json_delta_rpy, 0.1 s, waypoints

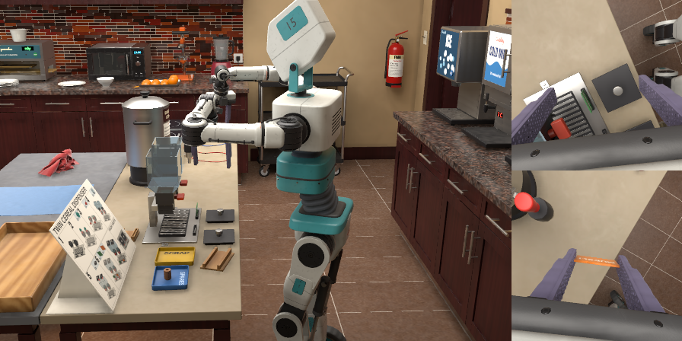R 546 -367 1065, 14 -15 -98, -74 -67 0, 63. L 426 7 1012, 2 -14 -99, -100 -6 -1, 128. Base. Camera -427 1995 1713, 30 -90 -32, -95 -32 0

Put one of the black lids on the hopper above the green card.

{"right": {"position": {"x": 0.3, "y": 0.7, "z": 0.1}, "rotation": {"roll": 0.0, "pitch": -0.2, "yaw": -0.5}, "grip": 0.44}, "left": {"position": {"x": -48.5, "y": 45.4, "z": -127.9}, "rotation": {"roll": 7.2, "pitch": 0.9, "yaw": -10.8}}}
